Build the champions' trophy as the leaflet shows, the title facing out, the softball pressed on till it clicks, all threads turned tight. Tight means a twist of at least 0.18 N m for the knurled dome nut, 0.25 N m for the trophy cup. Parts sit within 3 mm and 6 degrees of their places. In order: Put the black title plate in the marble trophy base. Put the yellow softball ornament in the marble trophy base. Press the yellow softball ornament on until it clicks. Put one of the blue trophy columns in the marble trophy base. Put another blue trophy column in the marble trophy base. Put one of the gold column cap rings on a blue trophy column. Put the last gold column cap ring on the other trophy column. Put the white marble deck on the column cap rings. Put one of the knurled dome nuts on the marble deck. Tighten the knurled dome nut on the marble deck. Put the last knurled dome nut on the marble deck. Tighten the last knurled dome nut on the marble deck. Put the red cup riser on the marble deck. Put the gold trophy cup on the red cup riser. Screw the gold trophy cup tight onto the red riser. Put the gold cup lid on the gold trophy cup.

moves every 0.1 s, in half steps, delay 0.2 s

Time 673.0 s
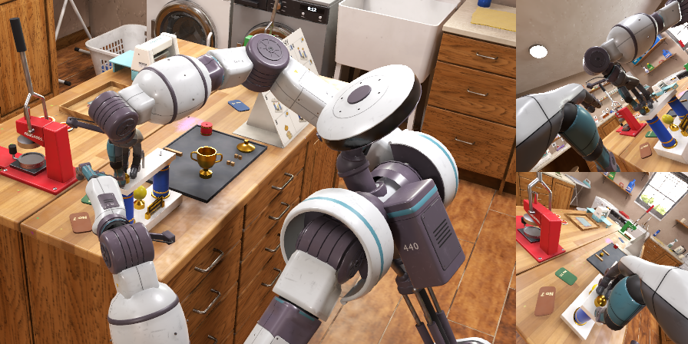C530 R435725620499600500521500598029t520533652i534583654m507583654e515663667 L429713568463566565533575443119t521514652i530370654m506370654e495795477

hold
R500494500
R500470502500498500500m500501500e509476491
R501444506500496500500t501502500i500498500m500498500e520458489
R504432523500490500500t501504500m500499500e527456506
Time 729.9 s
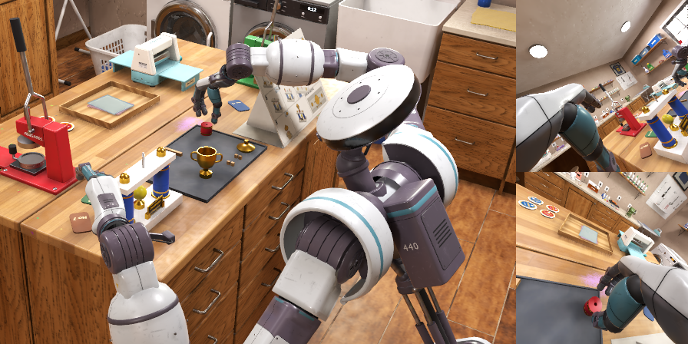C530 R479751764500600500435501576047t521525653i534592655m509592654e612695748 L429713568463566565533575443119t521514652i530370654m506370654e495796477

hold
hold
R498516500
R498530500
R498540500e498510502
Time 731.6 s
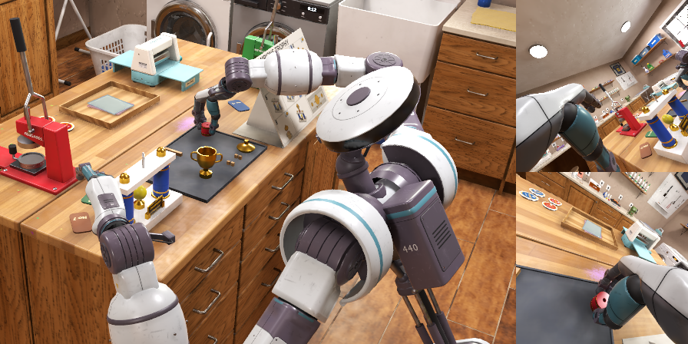C530 R479760764500600500435500576030t521532653i534581655m509583654e612698749 L429713568463566565533575443119t521514652i530370654m506370654e494796477

Ri499494499
R500494498
R499470496
R498442489
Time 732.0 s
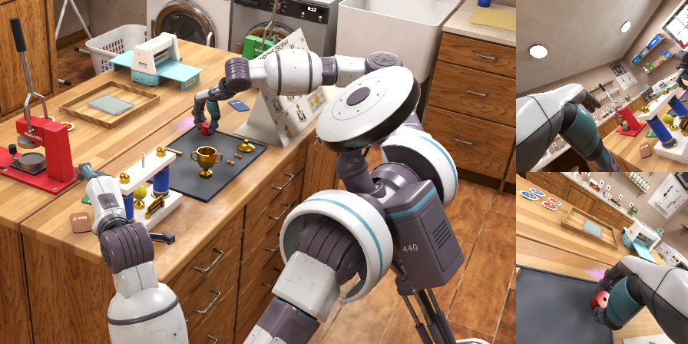C530 R479760764500600500435500576028t522533652i534580654m509583654e612698749 L429713568463566565533575443119t521514652i530370654m506370654e494796477

R493424470500496500500e497466493
R486422447500494500500
R477430426500494500500
R473444415500494500500
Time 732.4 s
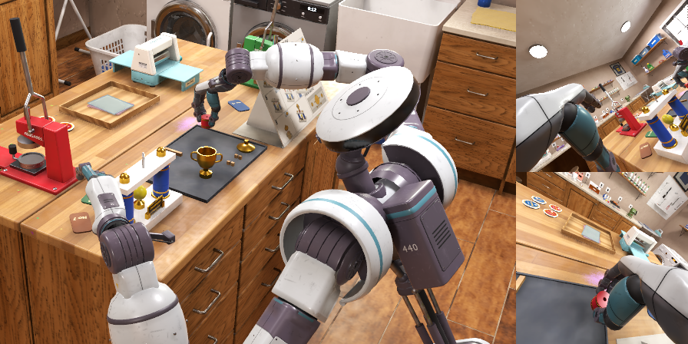C530 R478748760500600500433500575028t522533652i534580655m509583654e611692748 L429713568463566565533575443119t521514652i530370654m506370654e494796477

R472458406500492498500e465470490
R473464405500490498500e461466488
R471468400500490500500e457470487
R471470400498492500500e456474487
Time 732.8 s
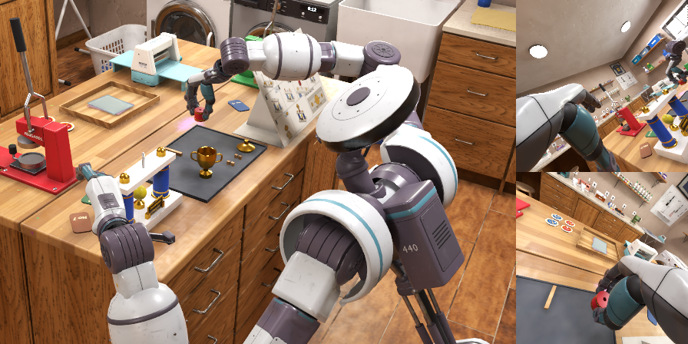C530 R472737741500600500430500571028t522533652i534580655m509583654e604686746 L429713568463566565533575443119t521514652i530370654m506370654e494796477

R471468400498492500500e452472484
R471466402500490500500e452470482
R473468401500490500500e451470480
R473468403498490500500e449470478
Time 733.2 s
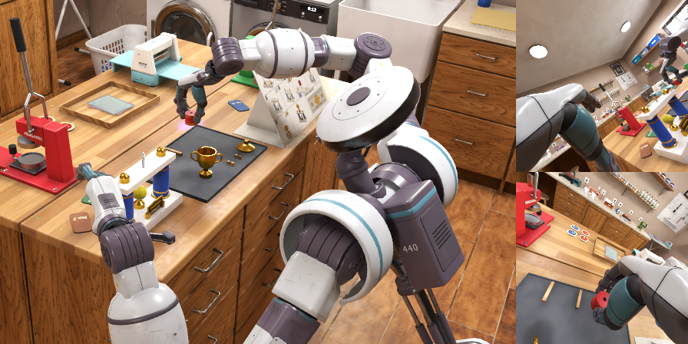C530 R467730720500600500425500566028t522533652i534580655m509583654e594680742 L429713568463566565533575443119t521514652i530370654m506370654e494796477

R471468402498490500500e443482479
R471468400500492500500e436498482
R471470400500492500500e435494477
R471468402498490500500e438480470
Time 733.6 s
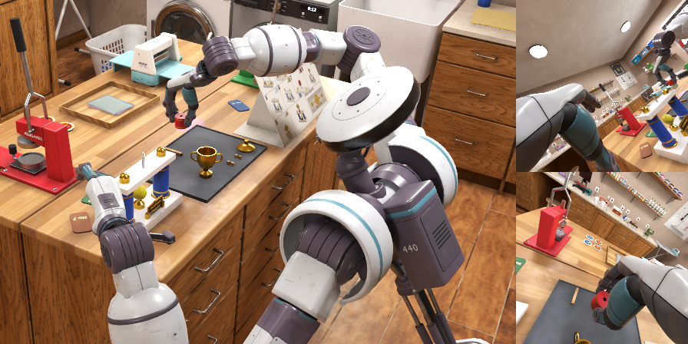C530 R461723699500600500421500561028t522533652i534580655m509583654e582676738 L429713568463566565533575443119t521514652i530370654m506370654e494796476

R473468401498490498500e441470464
R473468401500490500500e440468460
R471468400500492500500e442468458
R471466402500492500500e440470454
